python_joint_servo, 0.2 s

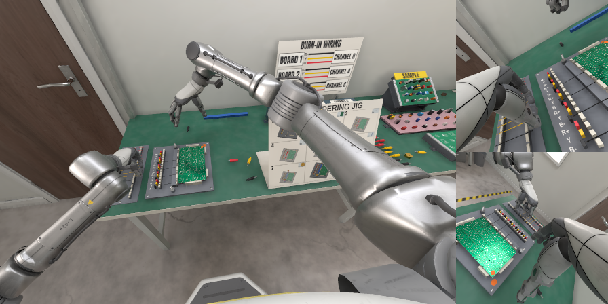R joints 79 17 -53 52 101 -80 -60, 724 56 149, -1 0 -100, -26 97 0, 104, tips 9 -10 133, 25 112 135, 7 113 135, -11 113 131. L joints 15 44 -30 124 16 -75 57, 587 267 35, 12 -12 -99, -99 -8 -11, 0, tips 18 -39 122, 19 -61 124, 6 -47 80, -11 -44 72. Torso joints 710. Base. Camera 134 -9 597, 65 -10 -75, -15 -99 0
right.servo_j([1.385, 0.300, -0.918, 0.915, 1.771, -1.394, -1.038])
right.gripper.move(0.104)
right.move_thumb(0.009, -0.010, 0.133)
right.move_index(0.025, 0.112, 0.135)
right.move_middle(0.007, 0.113, 0.135)
right.move_ring(-0.011, 0.113, 0.131)
left.servo_j([0.254, 0.773, -0.531, 2.169, 0.277, -1.303, 0.994])
left.gripper.move(0.000)
left.move_thumb(0.018, -0.039, 0.122)
left.move_index(0.019, -0.061, 0.124)
left.move_middle(0.006, -0.047, 0.080)
left.move_ring(-0.011, -0.044, 0.072)
torso.move(0.710)
base.move(0.000, 0.000, 0.000)

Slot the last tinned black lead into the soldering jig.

right.servo_j([1.384, 0.300, -0.918, 0.914, 1.771, -1.395, -1.039])
left.servo_j([0.132, 0.868, -0.440, 2.199, 0.325, -1.162, 0.944])
left.move_thumb(0.018, -0.040, 0.122)
left.move_ring(-0.011, -0.044, 0.071)
